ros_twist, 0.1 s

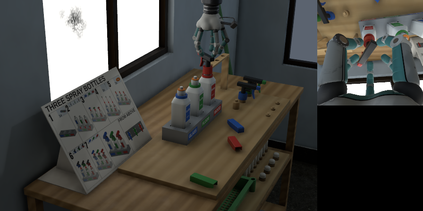R 672 -134 288, 0 0 -100, 87 50 0, 58, tips 0 -37 146, 35 -12 146, 22 30 146, -22 30 146, -35 -12 146. Base. Camera -51 1645 882, 43 -81 -40, -88 -47 1

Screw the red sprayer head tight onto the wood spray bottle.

twist: {linear: {x: -0.002, y: -0.001, z: -0.062}, angular: {x: 0.00, y: 0.01, z: 0.25}}
gripper: {position: 0.058}
thumb: {thumb_x: 0.000, thumb_y: 0.000, thumb_z: 0.000}
index: {index_x: 0.000, index_y: 0.000, index_z: 0.000}
middle: {middle_x: 0.000, middle_y: 0.000, middle_z: 0.000}
ring: {ring_x: 0.000, ring_y: 0.000, ring_z: 0.000}
little: {little_x: 0.000, little_y: 0.000, little_z: 0.000}
cmd_vel: {linear: {x: 0.000, y: 0.000}, angular: {z: 0.00}}
